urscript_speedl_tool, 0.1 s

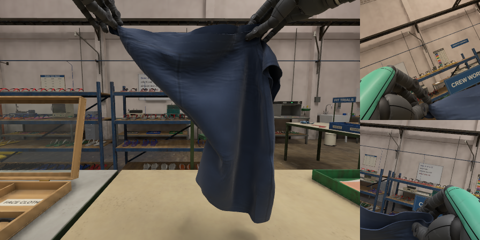R 167 -162 386, -60 60 52, -4 -67 74, 0, tips 17 47 121, 22 59 126, 3 54 125, -12 51 121, -27 52 110. L -155 -187 373, 42 59 69, -5 77 -63, 0, tips 17 -46 122, 26 -56 126, 4 -52 125, -12 -48 122, -27 -50 109. Base. Head 0 -14. Camera 364, 0 10 100, 100 0 0

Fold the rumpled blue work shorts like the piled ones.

speedl(in_tool([0.013, 0.018, -0.015, -0.23, -0.22, -0.07]), a=5) # right
rq_move(255) # right
set_thumb([0.000, 0.000, 0.000]) # right
set_index([0.000, 0.000, 0.000]) # right
set_middle([0.000, 0.000, 0.000]) # right
set_ring([0.000, 0.000, 0.000]) # right
set_little([0.000, 0.000, 0.000]) # right
speedl(in_tool([-0.019, 0.006, 0.016, -0.04, -0.13, -0.10]), a=5) # left
rq_move(255) # left
set_thumb([0.000, 0.000, 0.000]) # left
set_index([0.000, 0.000, 0.000]) # left
set_middle([0.000, 0.000, 0.000]) # left
set_ring([0.000, 0.000, 0.000]) # left
set_little([0.000, 0.000, 0.000]) # left
set_base([0.000, 0.000, 0.00])
set_head([0.00, 0.00])
